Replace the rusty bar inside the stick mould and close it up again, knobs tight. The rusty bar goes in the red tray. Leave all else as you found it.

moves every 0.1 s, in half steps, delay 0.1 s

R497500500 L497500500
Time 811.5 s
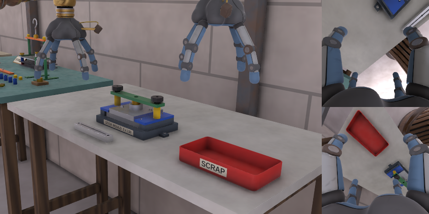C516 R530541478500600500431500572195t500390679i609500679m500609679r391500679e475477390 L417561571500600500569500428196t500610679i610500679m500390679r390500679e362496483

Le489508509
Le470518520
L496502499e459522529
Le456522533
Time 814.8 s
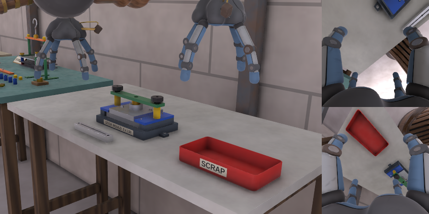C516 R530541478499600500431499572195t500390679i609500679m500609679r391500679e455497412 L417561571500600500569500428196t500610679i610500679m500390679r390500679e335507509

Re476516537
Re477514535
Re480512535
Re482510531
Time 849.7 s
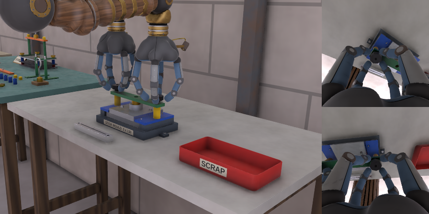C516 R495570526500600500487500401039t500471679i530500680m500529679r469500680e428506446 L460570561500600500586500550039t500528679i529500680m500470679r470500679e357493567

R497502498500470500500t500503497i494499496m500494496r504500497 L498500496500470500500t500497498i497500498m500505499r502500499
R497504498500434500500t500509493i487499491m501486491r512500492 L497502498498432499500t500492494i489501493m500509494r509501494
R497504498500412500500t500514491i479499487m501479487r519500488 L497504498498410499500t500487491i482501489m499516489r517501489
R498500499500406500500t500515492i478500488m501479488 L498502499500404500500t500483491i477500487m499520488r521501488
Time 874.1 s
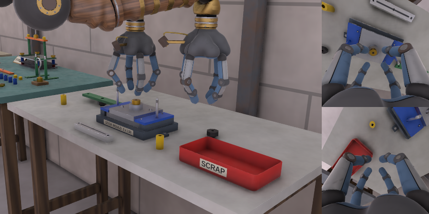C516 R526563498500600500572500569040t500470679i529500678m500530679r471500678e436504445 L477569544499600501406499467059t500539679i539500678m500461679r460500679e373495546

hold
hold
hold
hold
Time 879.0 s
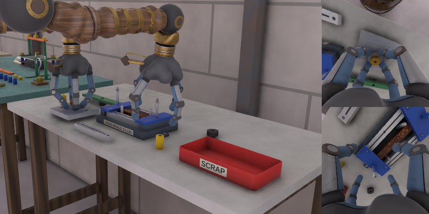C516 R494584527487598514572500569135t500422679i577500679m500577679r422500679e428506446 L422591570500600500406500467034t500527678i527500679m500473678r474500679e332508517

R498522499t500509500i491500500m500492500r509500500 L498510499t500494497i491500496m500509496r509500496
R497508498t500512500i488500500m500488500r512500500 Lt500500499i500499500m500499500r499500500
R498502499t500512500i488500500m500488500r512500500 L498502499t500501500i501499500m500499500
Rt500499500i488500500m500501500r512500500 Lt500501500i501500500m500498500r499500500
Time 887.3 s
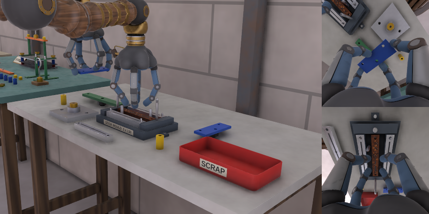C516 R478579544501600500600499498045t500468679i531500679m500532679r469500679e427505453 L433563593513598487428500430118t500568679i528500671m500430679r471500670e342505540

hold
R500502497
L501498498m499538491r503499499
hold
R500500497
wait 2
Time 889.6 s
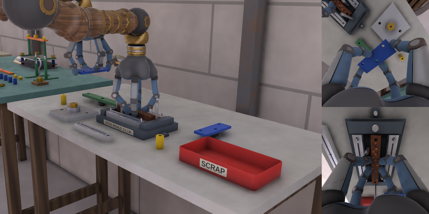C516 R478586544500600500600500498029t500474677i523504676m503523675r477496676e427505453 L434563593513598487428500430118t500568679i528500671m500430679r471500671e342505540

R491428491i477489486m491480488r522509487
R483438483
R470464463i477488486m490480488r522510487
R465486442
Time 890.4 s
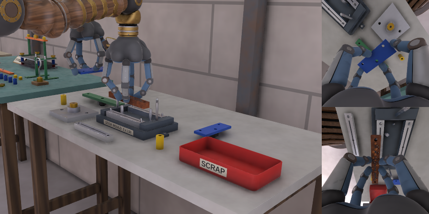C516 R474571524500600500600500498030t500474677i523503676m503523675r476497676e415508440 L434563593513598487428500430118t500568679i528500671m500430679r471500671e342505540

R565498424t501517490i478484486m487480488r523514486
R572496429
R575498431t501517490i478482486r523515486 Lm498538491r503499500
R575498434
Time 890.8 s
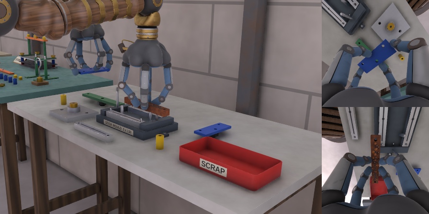C516 R487571509500600500600500498030t500474677i523503676m503523676r476497676e413508436 L434563593513598487428500430118t500568679i528500671m500430679r471500671e342505540

R575496434t501517490m486480488r523516485
R577496435
R575498434t501517490m485480488r523517485
R575496434
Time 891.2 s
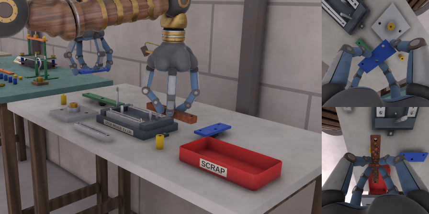C516 R506571492499600500600501498030t500474677i523503676m503523676r476497676e417508437 L434563593513598487428500430118t500568679i528499671m499430679r470499672e342505540

R575496434t501517490m484480487r523518486
R575498434t501517490m483479487
R575502434t501517490
R574508435500500497500t501517490 Li501500501r504499498
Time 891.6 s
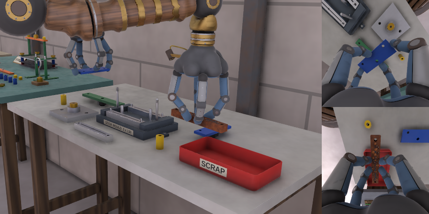C516 R521572479499600500600501498030t500474677i523503676m503523676r476498676e426507440 L434563593513598487428500430118t500568679i528499671m499430679r470499672e342505540

R568518441t501517490
R558526448t502517490m482479486
R536530467t502517490
R516528485t502517490
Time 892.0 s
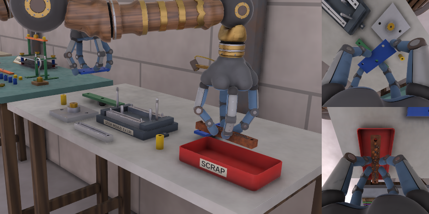C516 R538577465500600500600500498030t500474677i523503676m502523676r476498677e436505441 L434563593513598487428500430118t500568679i528499671m499430679r471499671e342505540

R504514495t502517490
R498502499t502517490
Rt502517490
Rt502517490m483479487
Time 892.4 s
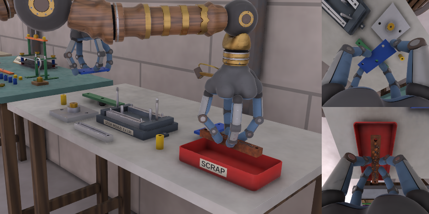C516 R539581464500600500600500498030t500474677i523503676m502523676r476497677e438504442 L434563593513598487428500430118t500568679i528499671m499430679r471499671e342505540

Rt502517490
Rt502517490
Rt502517490
R497496500t502517490
Rt502517490
Rt502517490 Li499500500m500538491
Rt502517490
Rt502517490
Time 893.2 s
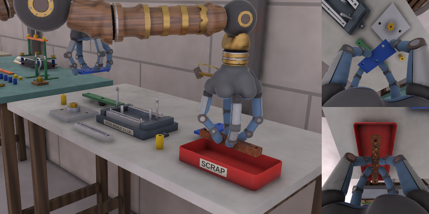C516 R539580464500600500600500498030t500474677i523503676m502523676r476498677e437504442 L434563593513598487428500430118t500568679i528500671m500430679r471499671e342505540

R498508499498500499500t502517490
R501528496497498498500t502517490
R501544496497498498500t502517490r523517485
R500550497t502517490
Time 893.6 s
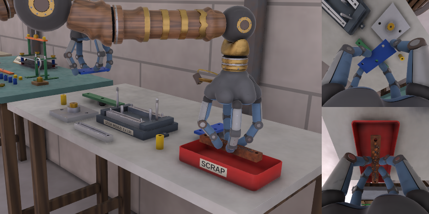C516 R540585464501600498600499499030t500474677i523503676m502523676r476498677e438504442 L434563593513598487428500430118t500568679i529500671m500430679r471499671e342505540

R498544499t502517490
R498530499t502517490
R498518499t501509496i488493494m494488494r513507494
R498508499t500501500i499500500m500499500r501500500
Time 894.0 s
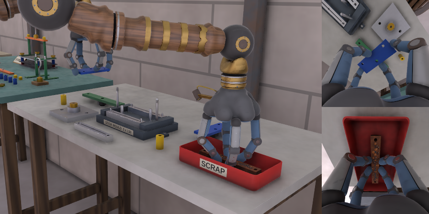C516 R540595464501600498600499499030t500474677i523503676m502523676r476497676e439504442 L434563593513598487428500430118t500568679i529500671m500430679r471499671e342505540

Rt500499500i501500500m500501500r499500500
Rt500498500i501499500m499502500r498501500
Ri502498500m498502500r498501500
Rt500497500i502498500m498503500r497501500
R497494500t500497500i503498500r497501500
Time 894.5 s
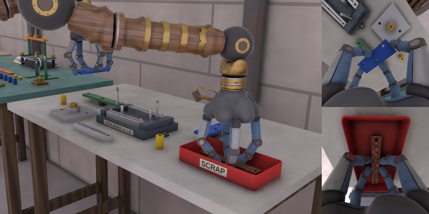C516 R540595464502600498600498499035t500471677i526505677m503526676r474496677e439504442 L434563593513598487428500430118t500568679i529500671m500430679r471499671e342505540

R497478500t500497499i502498499m499502499
R498462499t500500499m500501500
R498450499t500500501i503499501m500502501r497501501
R489452505t500496501i508499502m499507502r493502501
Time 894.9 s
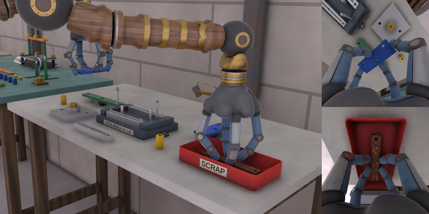C516 R540592464502600498600498499040t500468677i528503676m502528676r471497677e438504442 L434563593513598487428500430118t500568679i529500671m500430679r471499671e342505540

R472462514t500494501i508499502m498508502r493502501 L498498499
R450476528t500495501i506498502r494502501
R429488543i503499501m499504501
R415496549t500499501
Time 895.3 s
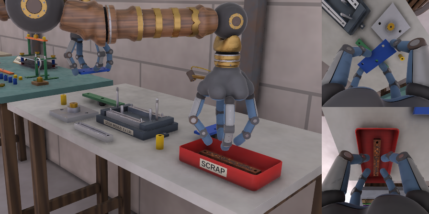C516 R534582467502600498600498499052t500464678i536501678m501535678r464499678e433506441 L434563593513598487428500430118t500568679i529500671m500430679r471499671e342505540

R410500553i501500500
R407502553502498501500
R407502553
R410502553
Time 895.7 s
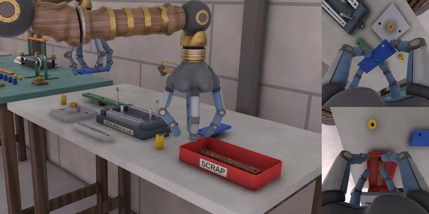C516 R515581479502600498600498500055t500463679i537500679m500537678r463500678e419508437 L434563593513598487428500430118t500568679i529500671m500430679r471499671e342505540

R410502553
R410502553
R410502553503500502500e461500489
R410502553
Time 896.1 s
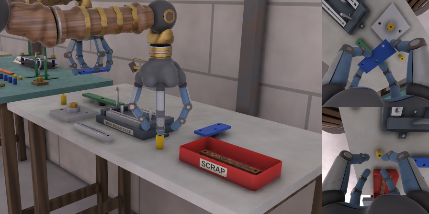C516 R495581491502600498600498500055t500463679i537500679m500537678r463500678e409508432 L434563593513598487428500430118t500568679i529500671m500430679r471499671e342505540

R410500553
R410500553
R411502551
R410504553
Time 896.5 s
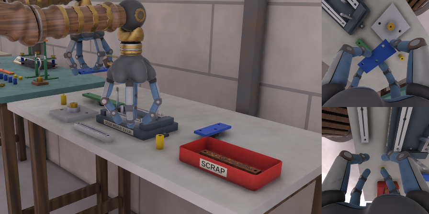C516 R475581504502600499600498500055t500463679i537500679m500537678r463500678e401508429 L434563593513598487428500430118t500568679i529500671m500430679r471499671e342505540

R410506553
R415512549
R420522546
R437528536503500502500
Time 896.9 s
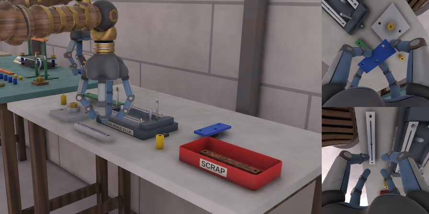C516 R458582514502600499600498500055t500463679i537500679m500537678r463500678e399507428 L434563593513598487428500430118t500568679i529500671m500430679r471499671e342505540

R463532520
R484526508
hold
R498502499
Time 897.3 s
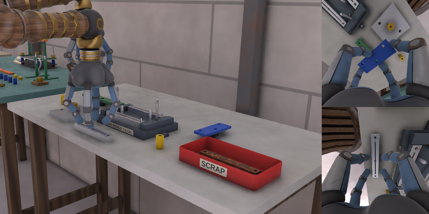C516 R446589521501600500600499499055t500463679i537500679m500537678r463500678e399507429 L434563593513598487428500430118t500568679i529500671m500430679r471499671e342505540

hold
R500500497500500500500
R500508497
R500524497
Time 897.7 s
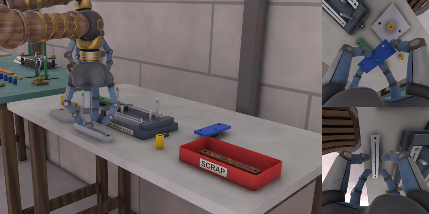C516 R446589521501600500600499499055t500463679i537500679m500537678r463500678e399507429 L434563593513598487428500430118t500568679i529500671m500430679r471499671e342505540

R498530499
R498528499
R500520497500500500500t500506500i495500500m500495500r504500500
R500512497t500511500i489500500m500490500r510500500
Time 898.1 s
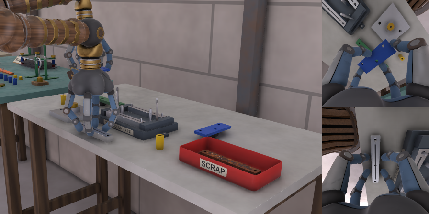C516 R446595521500600500600500499055t500463679i537500679m500537679r463500678e400507429 L434563593513598487428500430118t500568679i529500671m500430679r471499671e342505540

Rt500512500i488500500m500489500r511500500
Rt500512500i488500500m500488500r511500500
Rt500500499i500499499m500498500r512500500
Rt500508495i489498494m499490494r509500495
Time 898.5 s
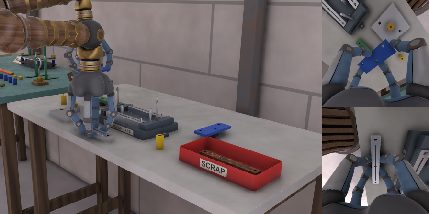C516 R446596521500600500600500499035t500473681i528502680m501528680r473499680e400507430 L434563593513598487428500430118t500568679i529500671m500430679r471499671e342505540

Rt500516490i477498487m498478487r518501488
Rt500522488i468498481m497470482r525503482
R500494500i471496482m496473484r523505485
R498484499i473492484m494476486r521507488
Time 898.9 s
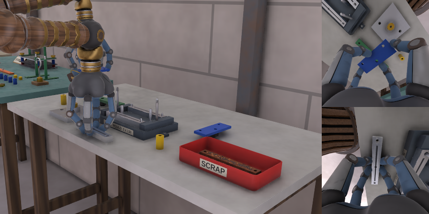C516 R446596521500600500600500499027t500477677i523507677m504523676r479495676e400507430 L434563593513598487428500430118t500568679i529500671m500430679r471499671e342505540

R498468499i476488486r520510488
R500452500i476487486m493478487 Li499499499
R509432504i476486486r520511488
R520416510i476485486m492477487r520512488
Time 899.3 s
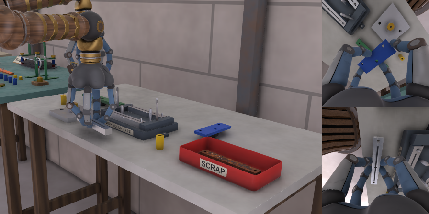C516 R446588521500600500600500499026t500477677i522507677m504522676r479495676e399507429 L434563593513598487428500430118t500568679i528499671m500430679r471499671e342505540

R536426519500502500500i476484485r520513487
R556454528i476483485
R574478541i476482485m491477487r520514488
R584490554i476481484m490477486r520515487
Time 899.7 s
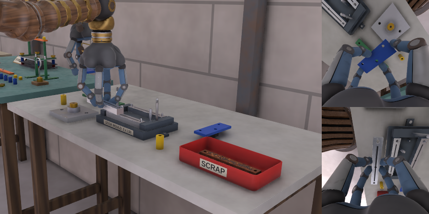C516 R456575527500600500600500499026t500477677i522506677m504522676r479495676e405508433 L434563593513598487428500430118t500568679i528499671m500430679r471499671e342505540

R583496563
R575500564i476479484r520516487
R557506554
R537512534t501518489m489477486r520518487
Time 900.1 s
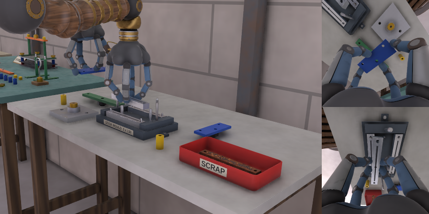C516 R474576540500600499600500499026t500477677i523506677m504522676r479496676e423506448 L434563593513598487428500430118t500568679i528499671m500430679r471499671e342505540

R517514515
R503506502t501518489m487477486r520519487
R498498499
hold
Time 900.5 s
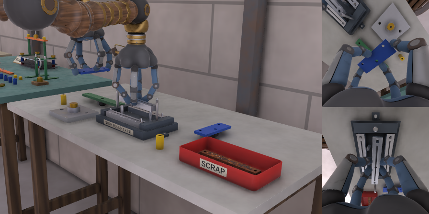C516 R478578544500600500600500499026t500477677i523506677m504523676r479496676e428505452 L434563593513598487428500430118t500568679i528499671m500430679r471499671e342505540

hold
R496506499501496498500t501518490m486477486
R494512501501492498500t501518490
R494516501500494500500t501518489m485477485
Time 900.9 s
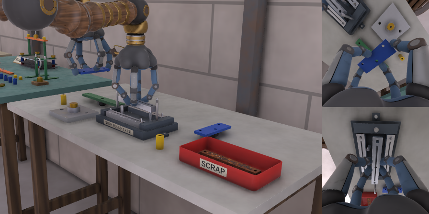C516 R477580544501600500600499501026t500477677i523506677m504523676r479496676e428505452 L434563593513598487428500430118t500568679i528499671m500430679r471499671e342505540

R498514499t501518489
R498514499t501518489
R498514499t502518489m484477485
R497514498t502518489 Li500500501m498538491r504499498
